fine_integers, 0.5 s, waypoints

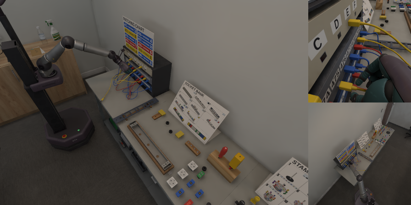R 734 -360 937, 60 -1 -80, -2 -100 0, 6, tips 15 31 124, 15 62 126, 6 44 74, -10 40 66, -21 39 60. Base. Camera 161 -1588 1842, 40 59 -70, 84 -55 2
73433,-36023,93691,29736,-300,10014,640,1513,3149,12428,1525,6196,12576,641,4382,7428,-1002,4034,6624,-2112,3928,5989,0,0,0

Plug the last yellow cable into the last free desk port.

73599,-36027,93591,29739,-300,10009,5,1524,3905,12432,1715,5047,12499,635,4392,7454,-1006,4040,6646,-2082,3930,6006,8,0,1
